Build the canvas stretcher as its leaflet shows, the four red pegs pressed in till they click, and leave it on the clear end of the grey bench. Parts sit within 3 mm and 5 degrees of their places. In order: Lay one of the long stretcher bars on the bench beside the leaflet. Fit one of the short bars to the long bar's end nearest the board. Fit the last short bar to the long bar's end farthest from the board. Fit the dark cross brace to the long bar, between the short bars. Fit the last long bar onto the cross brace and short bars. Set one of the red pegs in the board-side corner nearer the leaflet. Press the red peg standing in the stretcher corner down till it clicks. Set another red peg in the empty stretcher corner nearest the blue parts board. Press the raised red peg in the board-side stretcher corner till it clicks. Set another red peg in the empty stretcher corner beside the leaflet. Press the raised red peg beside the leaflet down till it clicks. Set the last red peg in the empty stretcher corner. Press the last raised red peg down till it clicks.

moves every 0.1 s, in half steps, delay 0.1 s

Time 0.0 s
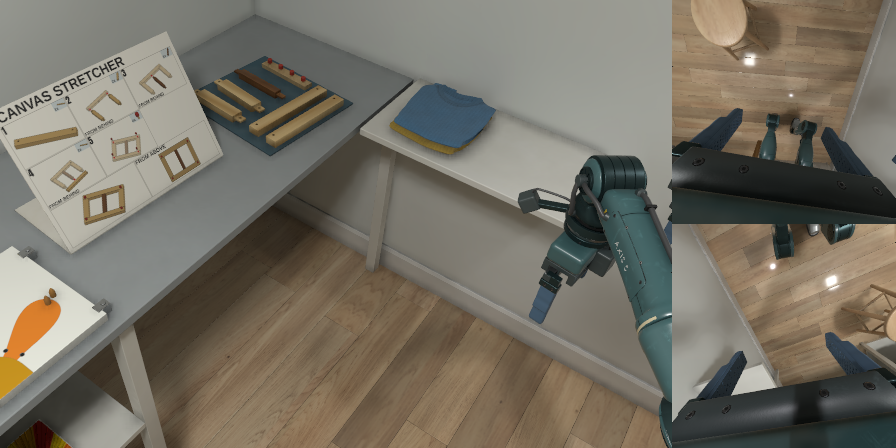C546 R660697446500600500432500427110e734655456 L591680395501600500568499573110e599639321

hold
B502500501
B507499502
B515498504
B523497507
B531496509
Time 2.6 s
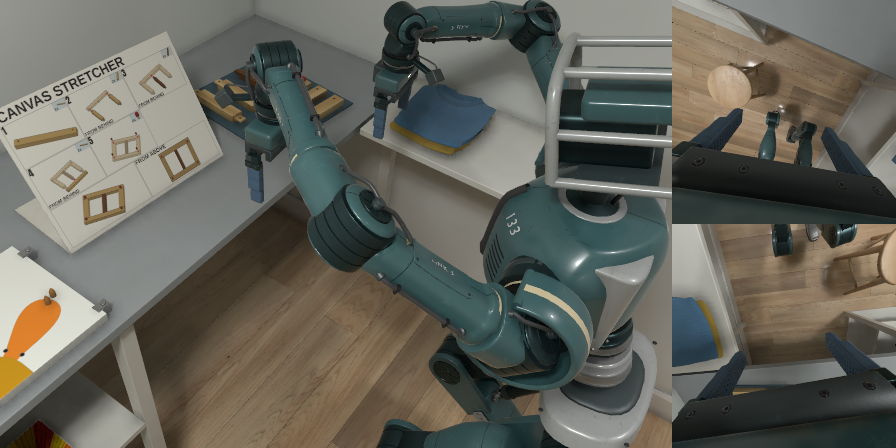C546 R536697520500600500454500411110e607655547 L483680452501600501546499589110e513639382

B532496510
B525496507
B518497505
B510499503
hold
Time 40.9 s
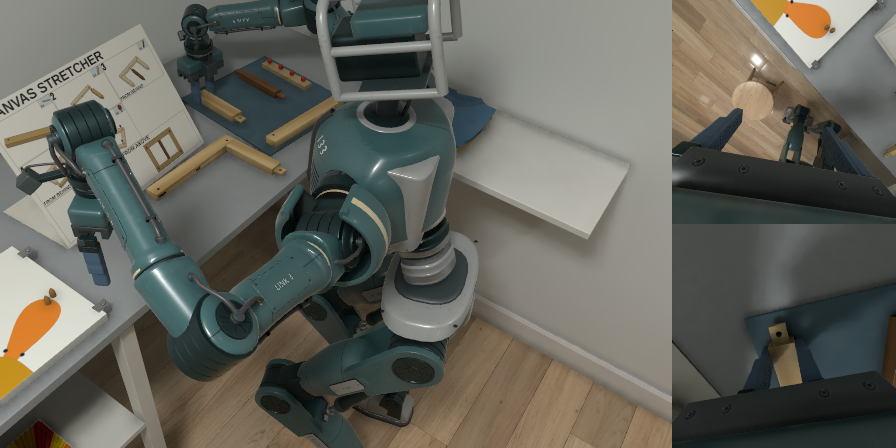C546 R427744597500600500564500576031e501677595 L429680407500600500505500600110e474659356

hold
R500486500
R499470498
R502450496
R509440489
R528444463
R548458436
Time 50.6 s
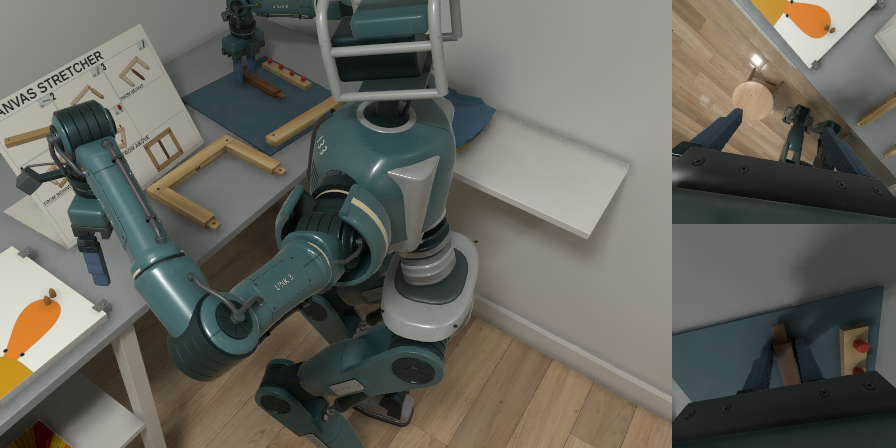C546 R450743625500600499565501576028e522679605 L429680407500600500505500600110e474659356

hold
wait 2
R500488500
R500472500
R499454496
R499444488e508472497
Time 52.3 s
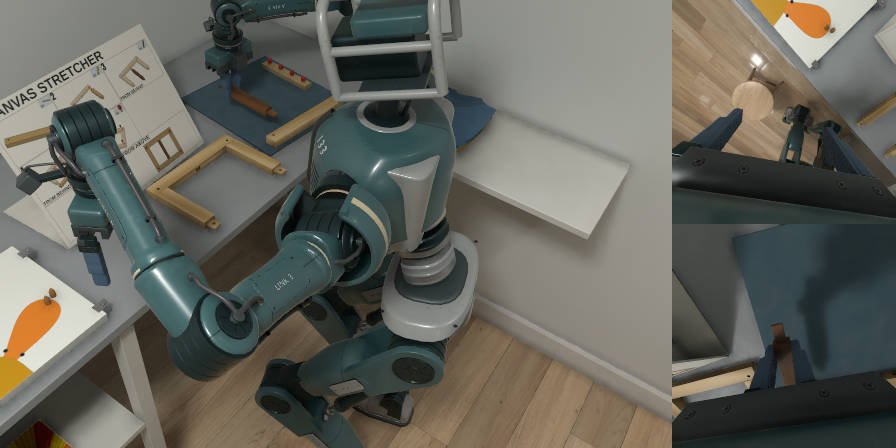C546 R447728579500600500562500579021e519669602 L429680407500600500505500600110e473659356

R489502378500496500500e443480472
R488500376499494498500e435478463
R490502375e434480459
R489506378500496500500
R491516384500496500500
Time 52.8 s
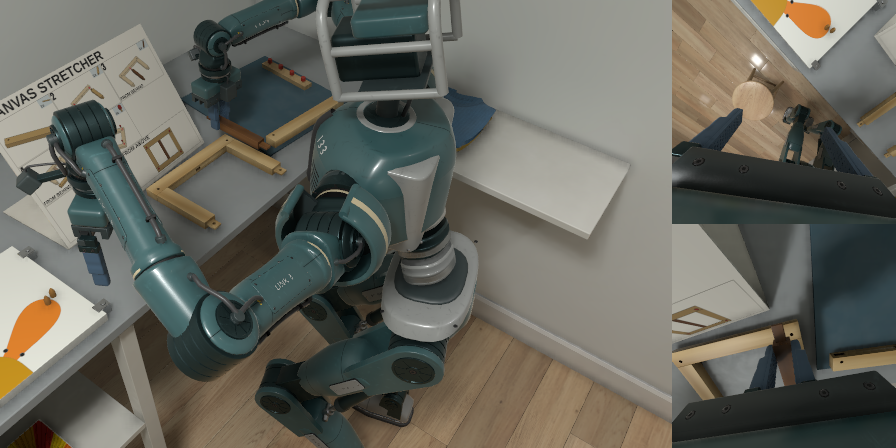C546 R445728547500600500558500581021e503665594 L429680407500600500505500600110e474659356

R491524394
R492536420498498501500
R496544449
R498540477
R500528493
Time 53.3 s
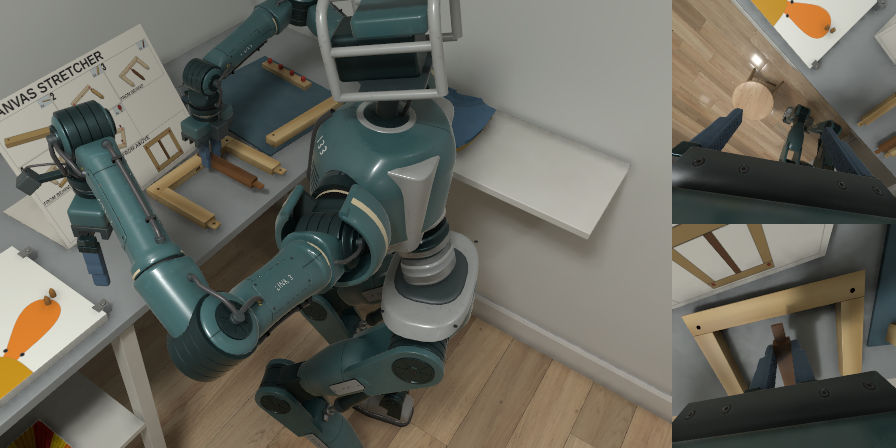C546 R443736523500600500557500582021e488666582 L429680406500600500505500600110e474659356

R500514500
hold
hold
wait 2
R498508501499500498500
R497518502497500500500
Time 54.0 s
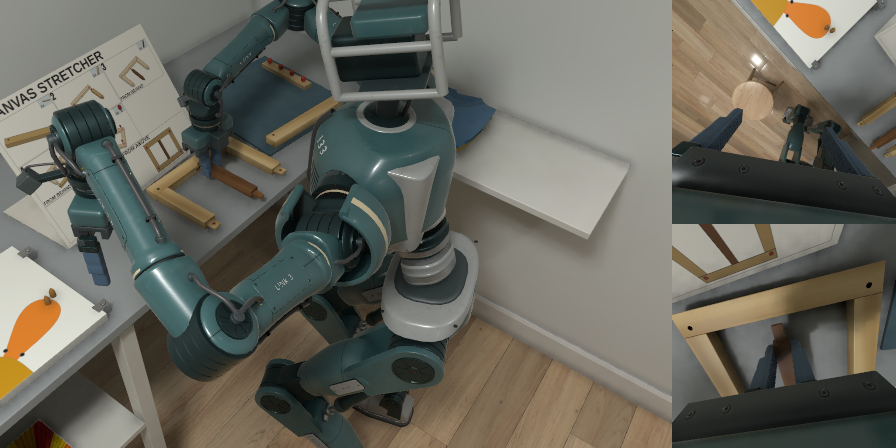C546 R443739522500600500557500583021e487668581 L429680407500600500505500600110e474659356

R497524502
R498522501
R498516501
R498510501
R495506503
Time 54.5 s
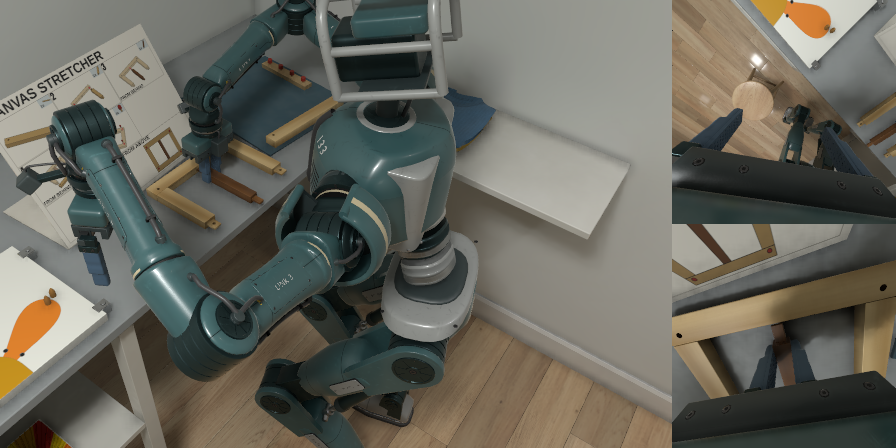C546 R443744522500600499557501582021e486671581 L429680407500600500505500600110e474659356

R492502506
R489502508
R487502509
R485502510
R485502510e499498498
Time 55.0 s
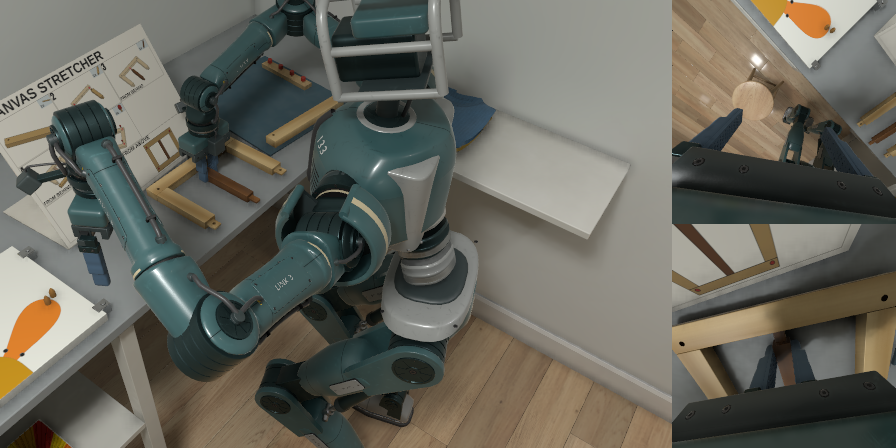C546 R441745523500600499557501582021e486671581 L429680407500600500505500600110e474659356

R487502509e499498498
R489500508e499498498
hold
hold
hold
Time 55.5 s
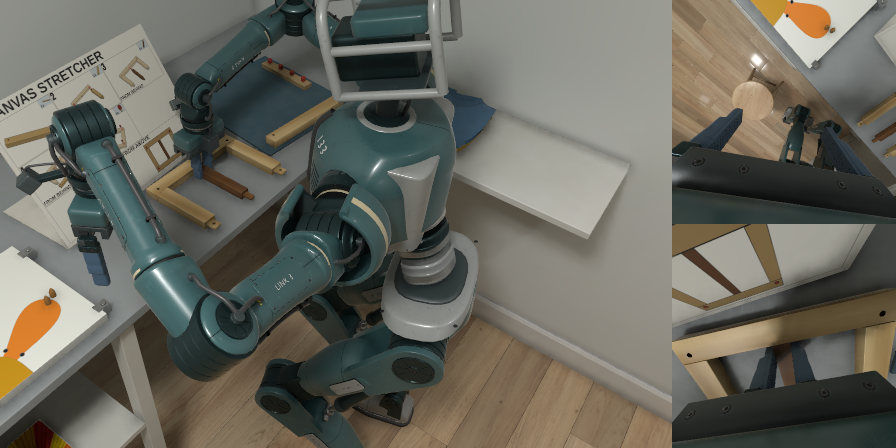C546 R438745526500600498557501582021e486671581 L429680407500600500505500600110e474659356

hold
hold
R500500500500500500510
R500500500500500500509
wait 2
R500494500
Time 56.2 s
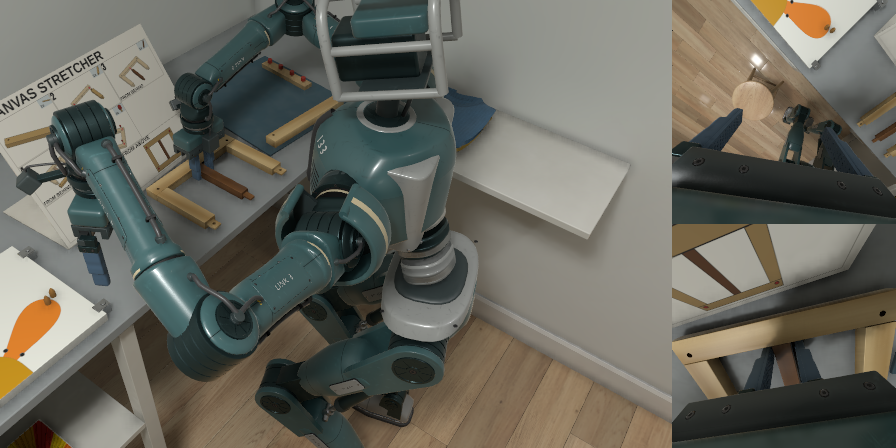C546 R438745526500600499557501582030e486671581 L429680407500600500505500600110e474659356

R500482500
R502462503
R506442505500498500500
R522436517500486500500
R545442536499464498500
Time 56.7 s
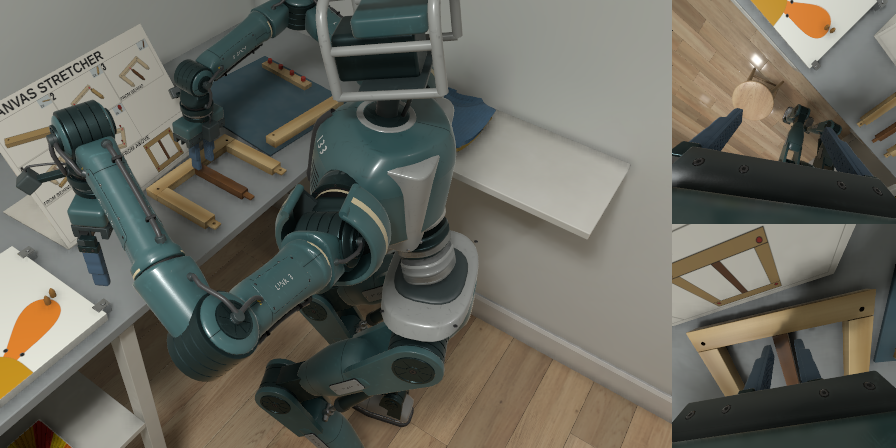C546 R439736527500600499555501583030e488668582 L429680407500600500505500600110e474659356

R563458554499442498514
R570474561500428500500
R573486561502420499500
R574494563502416499500e584510549
R574500563500416500500
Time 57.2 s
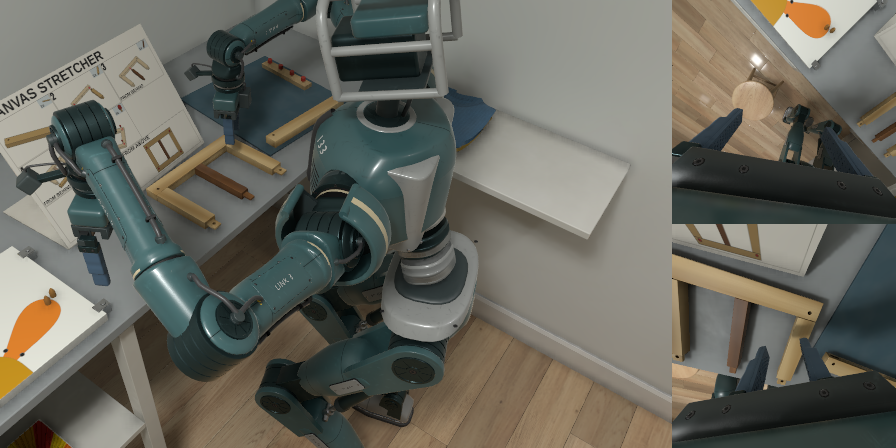C546 R455727541500600499500501600044e504666595 L429680407500600500505500600110e474659356

R574502563500416500500
R573506561500418500500
R573510561500422500500
R567516556499436498500
R557524546500458497500
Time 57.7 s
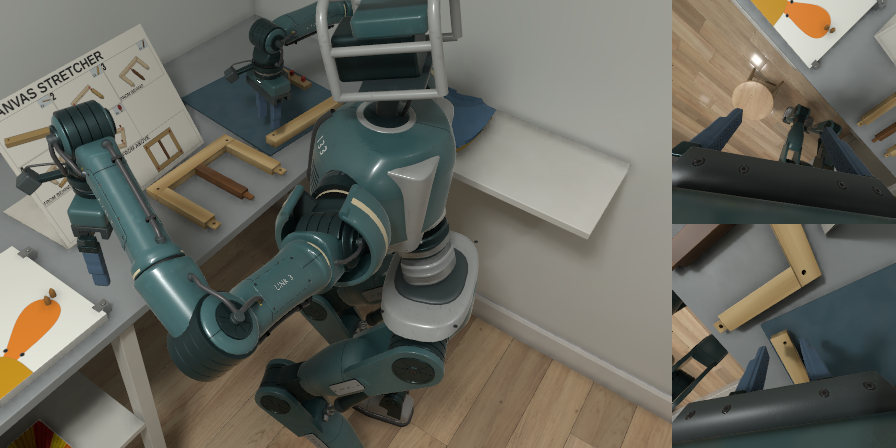C546 R474729558499600500434500575044e530673606 L429680407500600500505500600110e474659356

R538528532502478499500
R519526516
R506518505
hold
hold
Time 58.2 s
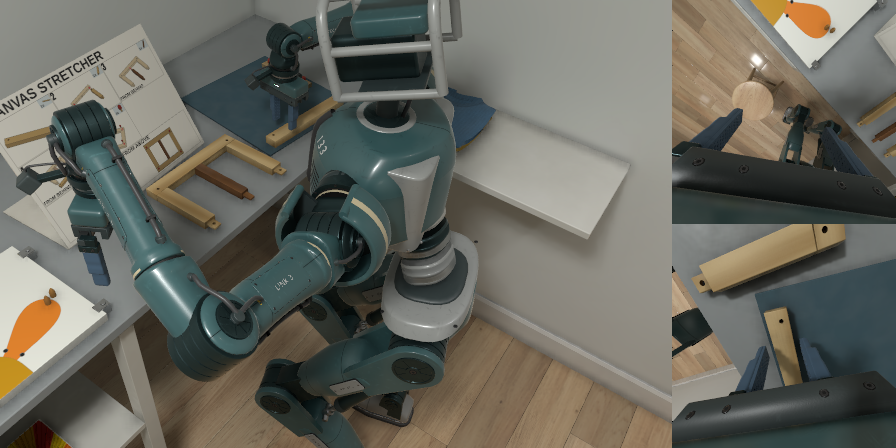C546 R481734564500600500423500564044e542679607 L429680407500600500505500600110e474659356

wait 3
R503512500
R506524501498500501500
R506534501
R501534502
R500530500
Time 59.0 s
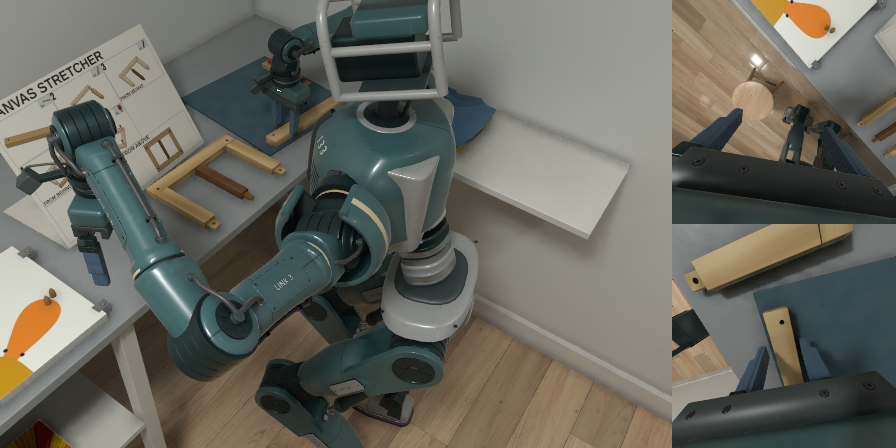C546 R482739564499600499424500565044e543680608 L429680407500600500505500600110e474659356

R500520500
R500512500
hold
hold
R500500500500502500460
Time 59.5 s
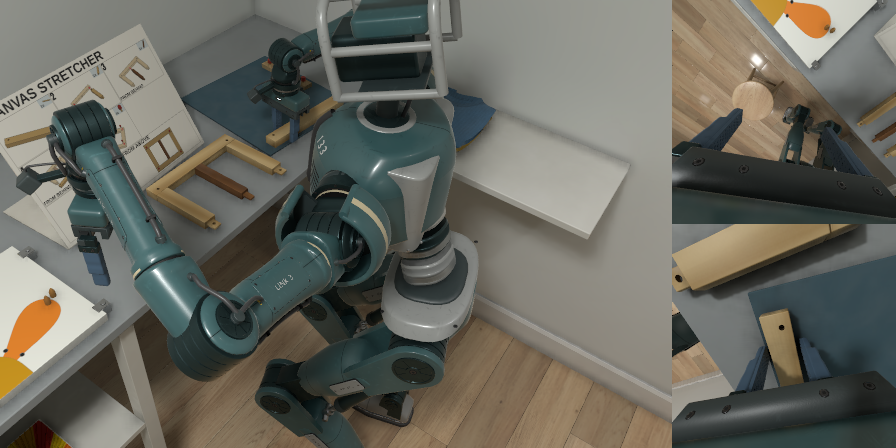C546 R482744564499600499424500565044e543681608 L429680407500600500505500600110e474659356

R500500500500502500460
R500500500500500500460
hold
hold
R500500500500500500463
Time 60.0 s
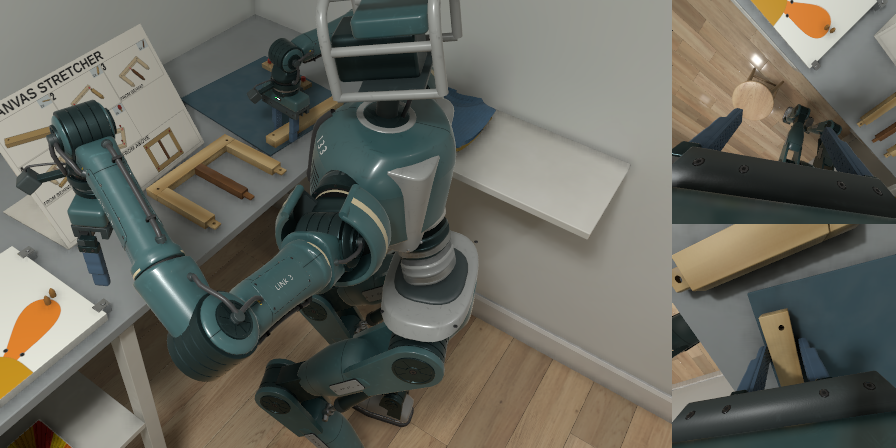C546 R481744564499600499424500565037e543682608 L429680407500600500505500600110e474659356

hold
hold
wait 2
R500486500e499492498
R500472500e502486499
R498454497
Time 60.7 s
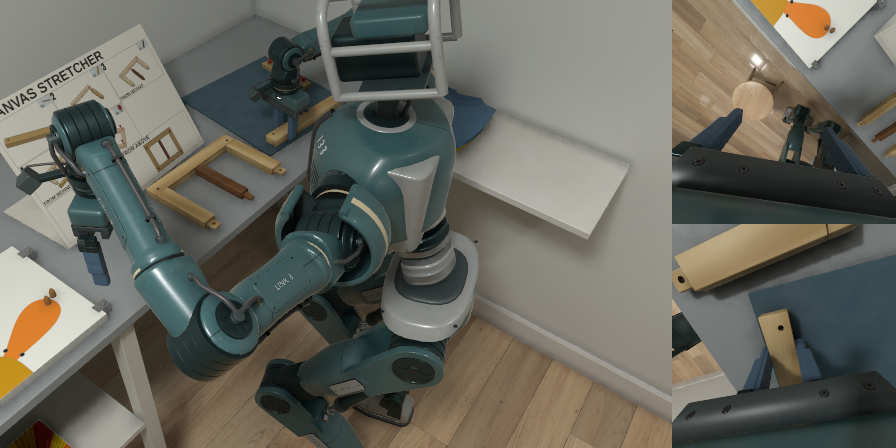C546 R481742564499600499424500565032e543681608 L429680407500600500505500600110e474659356

R496442488
R488444459
R480456426500498500500
R471472400500496500500e397456482
R468484385500494500500e378452469
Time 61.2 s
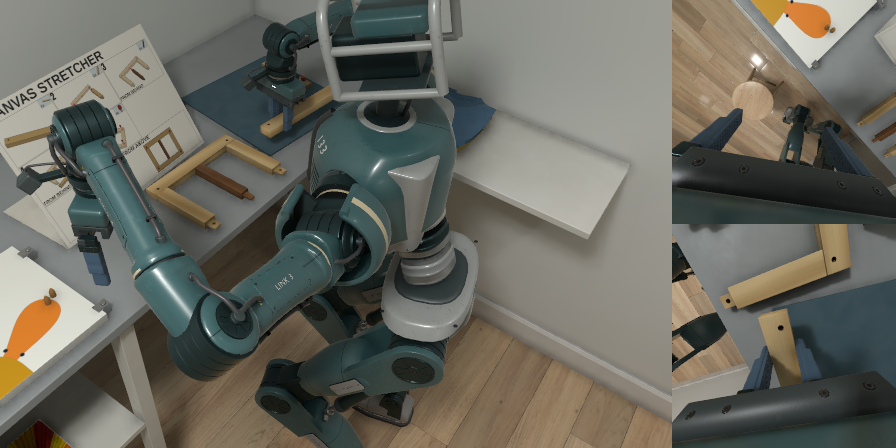C546 R479729553499600499424500564032e536675607 L429680407500600500505500600110e474659356

R466492379502494499500e368454456
R465498378500494500500e367464440
R465500378500494500500e375468427
R465500378498494501500
R465502378498494501500
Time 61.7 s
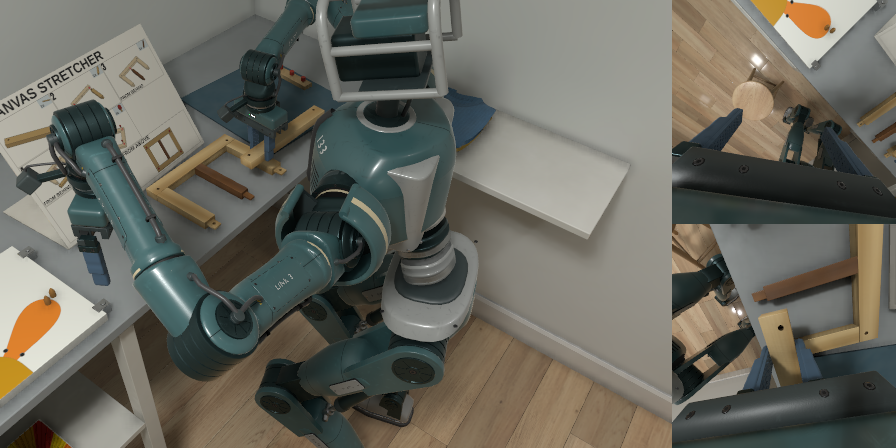C546 R471728522500600501420500560032e502664593 L429680407500600500505500600110e474659356

R465506378500494500500
R467516384500496500500
R469526394500496500500e429504400
R477536419
R483544446498498501500
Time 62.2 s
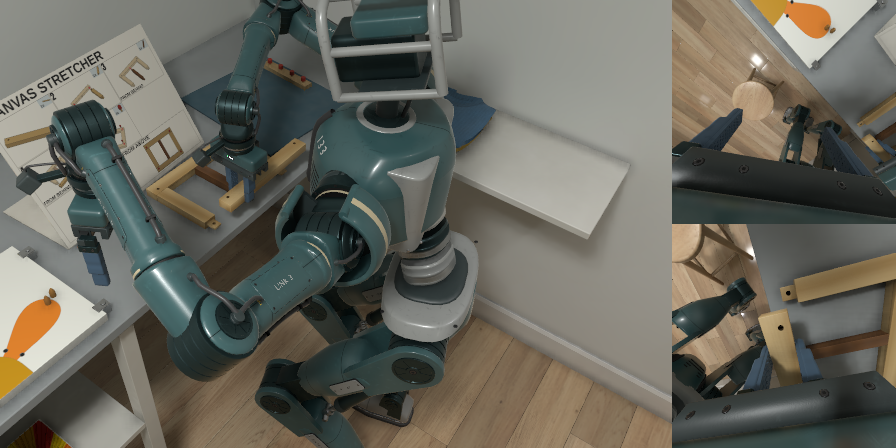C546 R464731494500600501418500557032e478662567 L429680407500600500505500600110e474659356

R489540474
R494528492
R499514498
hold
hold
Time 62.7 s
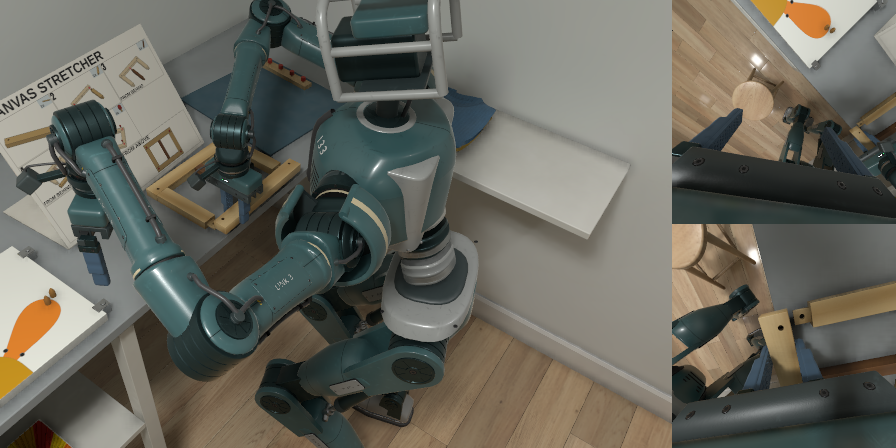C546 R462739486500600500417500556032e473667559 L429680407500600500505500600110e474659356

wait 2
R500510503
R500520503500502500500
R501526502
R501526502
R500520503
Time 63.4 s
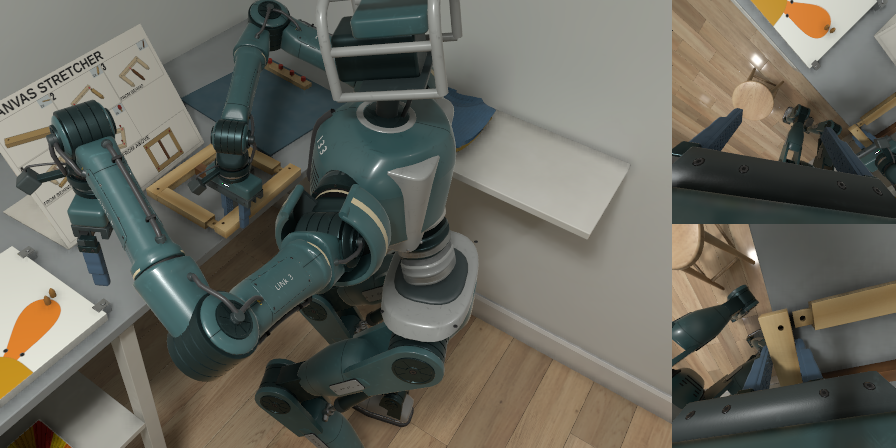C546 R462743487500600500418500557032e473668559 L429680407500600500505500600110e474659356

R497512502
R495506503
R492504506
R487504509500500500500
R485504513
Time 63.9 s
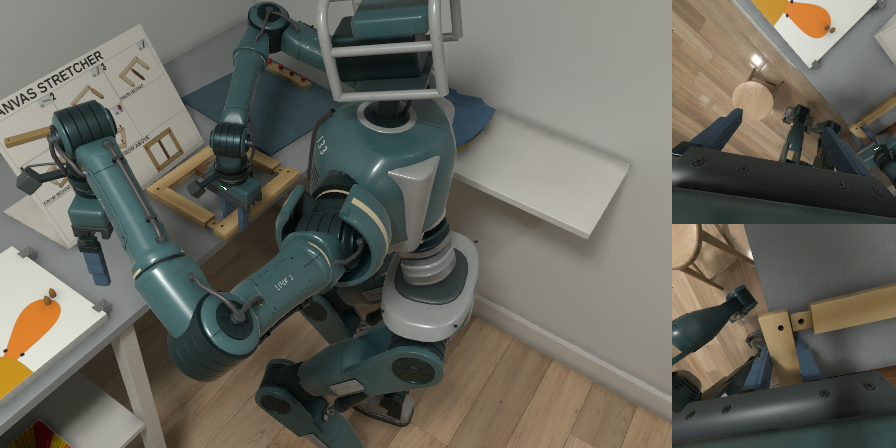C546 R461745487500600499418501557032e472670559 L429680406500600500505500600110e474659356

R483504514
R482504513
R482502513
R482502513
R489502508
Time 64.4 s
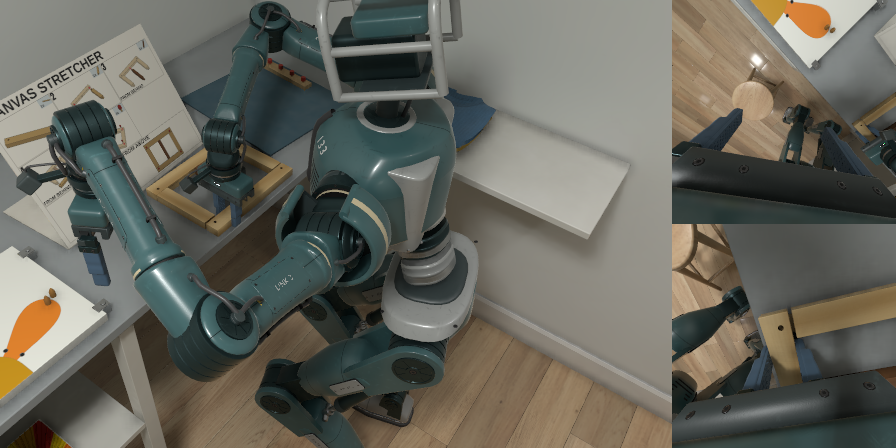C546 R456745490500600499418501557032e473671562 L429680407500600500505500600110e474659356

hold
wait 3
R498502501500500500510
R498502501500500500509
hold
hold
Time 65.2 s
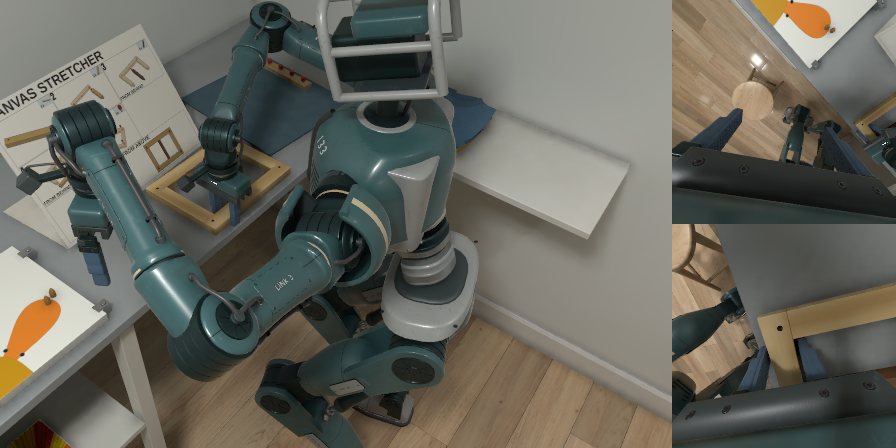C546 R455745491500600499418501557040e473671562 L429680407500600500505500600110e474659356

R500492500
R500480500
R500460503
R503436508
R510424527
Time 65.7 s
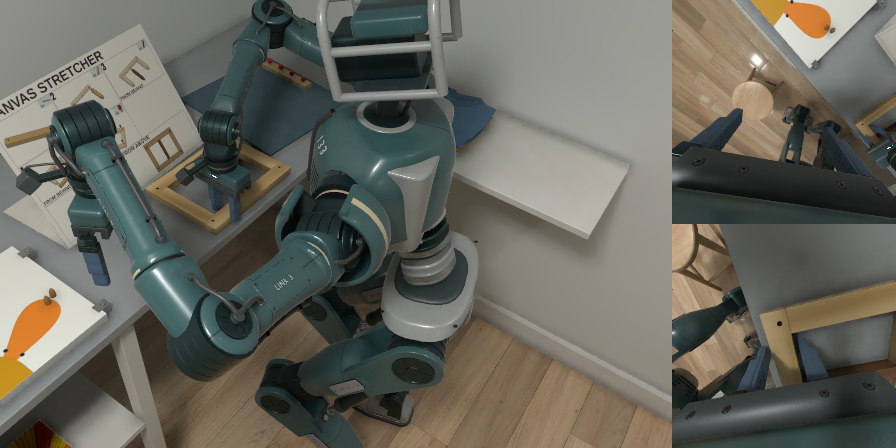C546 R455739491500600499418501557041e474669563 L429680407500600500505500600110e474659356

R516428557
R524444586500502500485e562472577
R531466606e576484591
R534482618502502499500
R536494619500502497500
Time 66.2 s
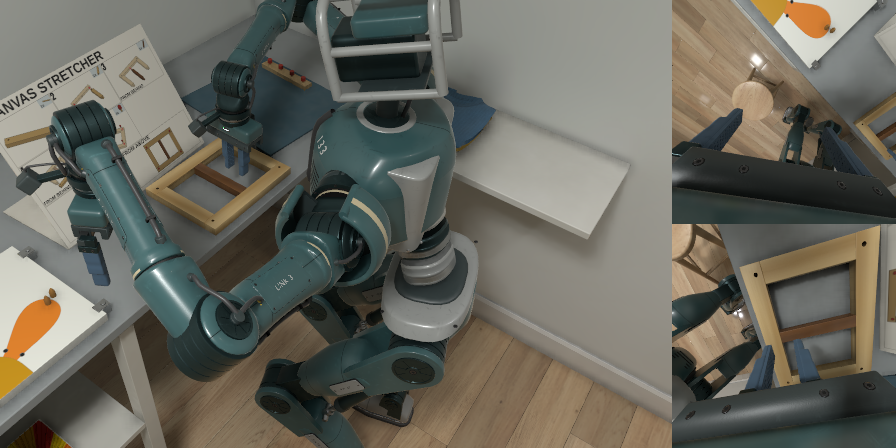C546 R461725511499600499418500557026e487661579 L429680407500600500505500600110e474659356

R534500621500504497500
R534502621
R536500619502502499500
R536500619500502500500e619526550
R535502622500504500500
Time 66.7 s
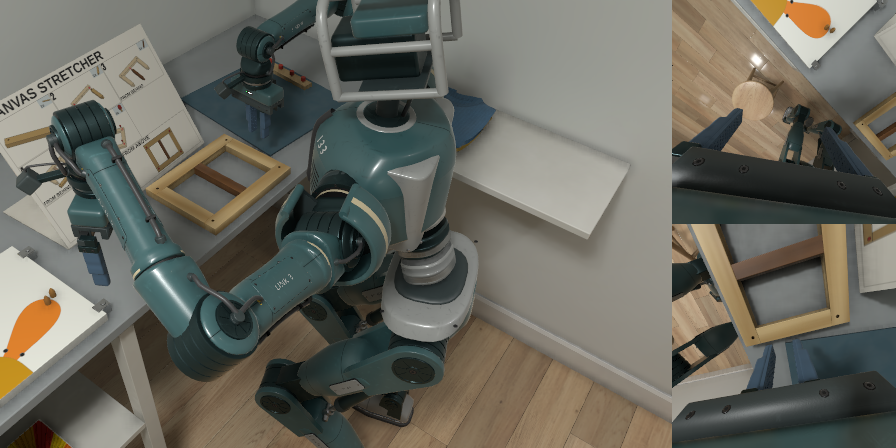C546 R469724543500600499420501559026e514668600 L429680407500600500505500600110e474659356

R535502622
R534500621502502499500
R534500621502502499500
R534500621502504499500
R534502621
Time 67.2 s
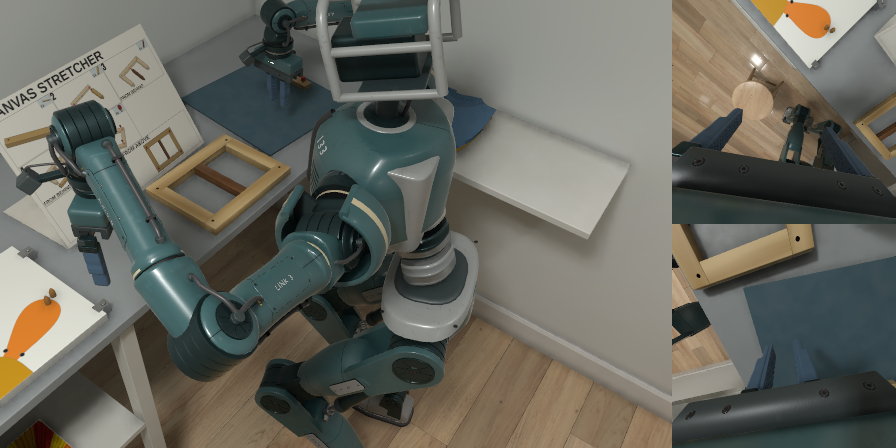C546 R478724575500600499421501561026e543677607 L429680407500600500505500600110e474660356

R532502622503502500500
R535502622503502500500
R533506619502504499500
R532510615
R528516598
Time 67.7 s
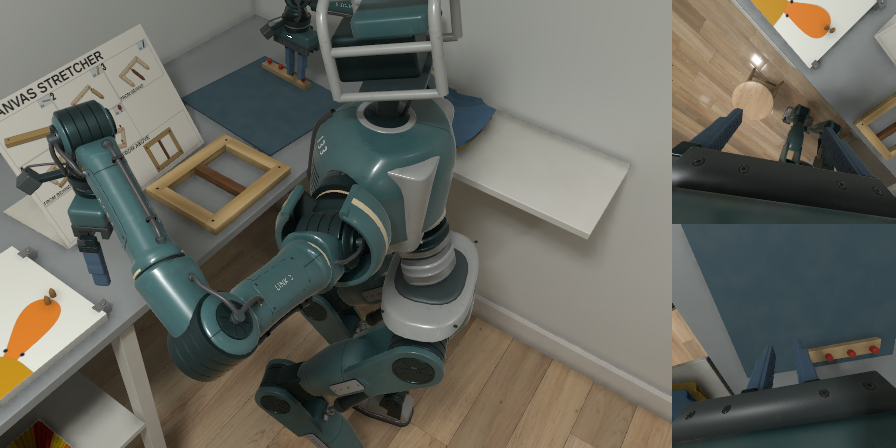C546 R486725606500600499423501564026e560684606 L429680407500600500505500600110e474660356

R523524577
R513528552
R506526525
R500518507
R500508500
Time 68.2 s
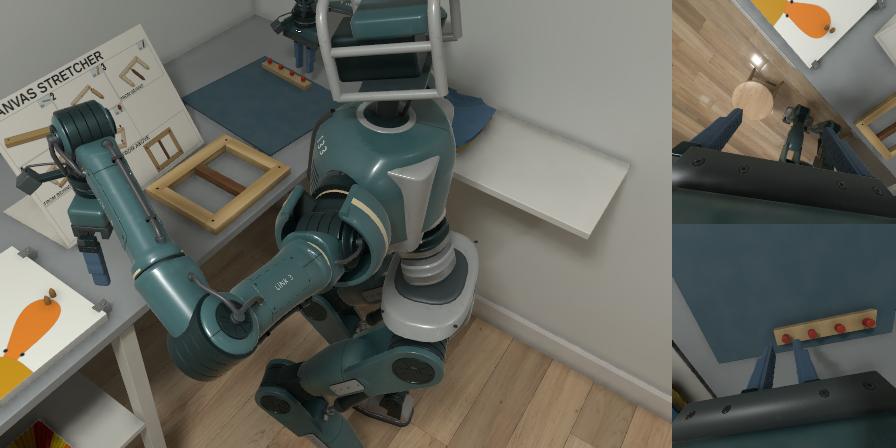C546 R490731621500600499423501564026e563685605 L429680407500600500505500600110e474660356

hold
R500500500
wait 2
R497512502503500500500
R494526502
R496534501
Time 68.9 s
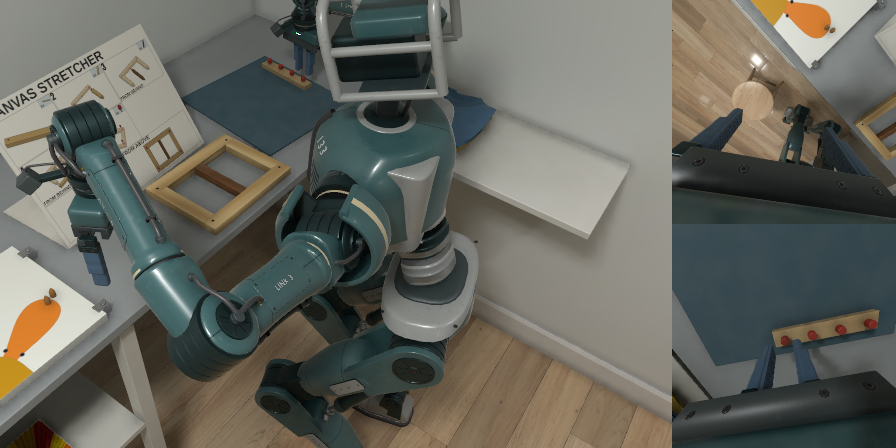C546 R490733621500600501423499564026e563685605 L429680407500600500505500600110e474659356

R500530500
R503522500
R500510500
R500504500
hold
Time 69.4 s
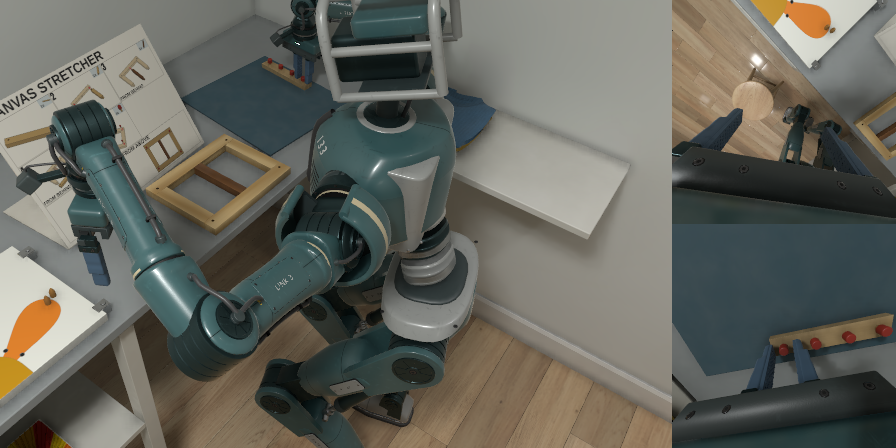C546 R489739621500600501423499564026e563686605 L429680407500600500505500600110e474659356

R500500500500500500474
hold
hold
hold
hold
hold
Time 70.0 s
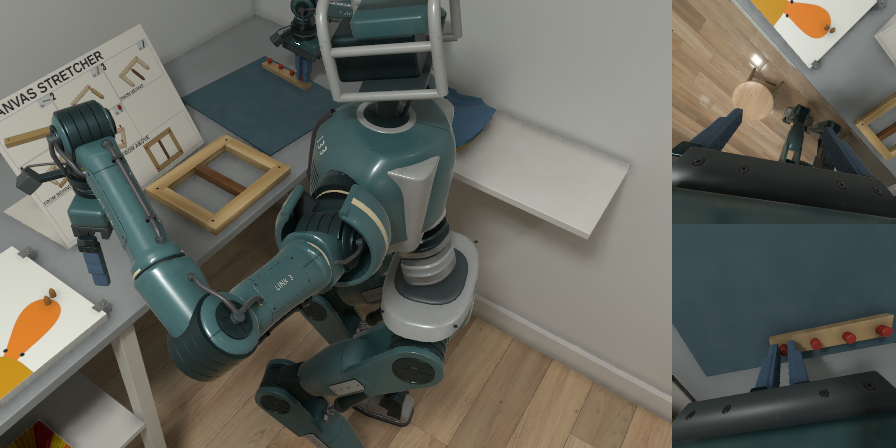C546 R489739621500600501423499564011e563686605 L429680407500600500505500600110e474659356

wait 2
R500486500
R499470498
R490454485
R479448466500502500500
R459454436500504500500
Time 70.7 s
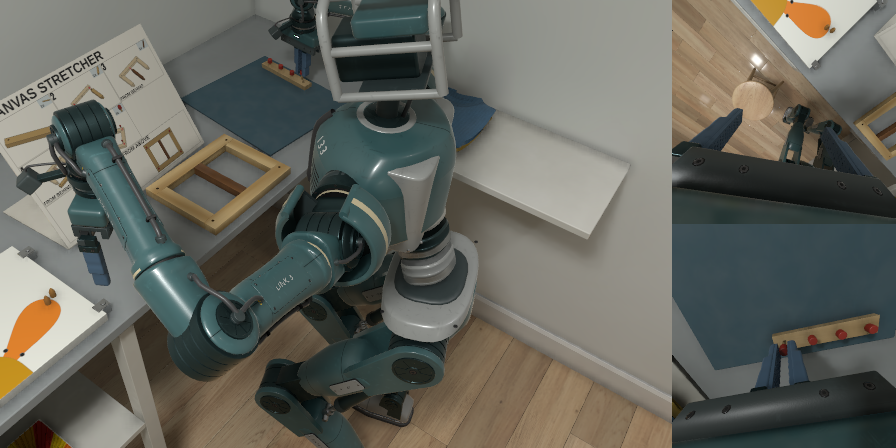C546 R489734620500600501423499564011e562685605 L429680407500600500505500600110e474659356

R441468410500506500500
R432482394500506500500
R430492390500508500500
R429498389497510500500e417474505
R427500387498510501500
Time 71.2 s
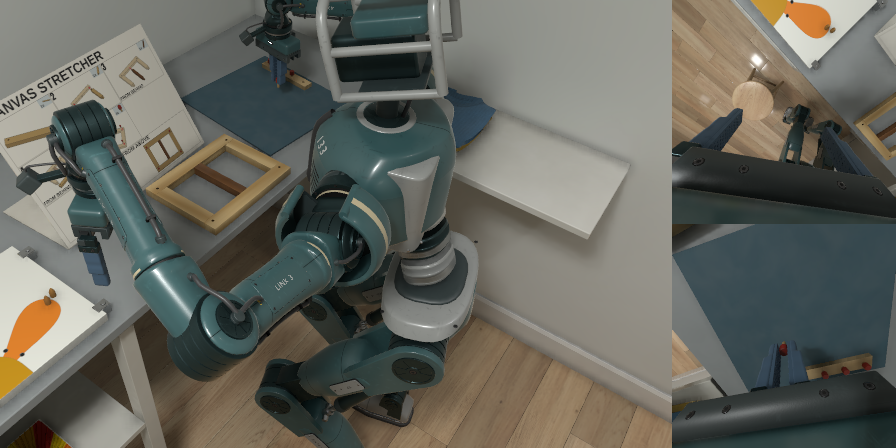C546 R473726594500600501427499568011e548682607 L429680407500600500505500600110e474659356

R429500389498510501500
R430502388498508501500
R430506390498508501500
R434510397500508500500
R445520416500506500500
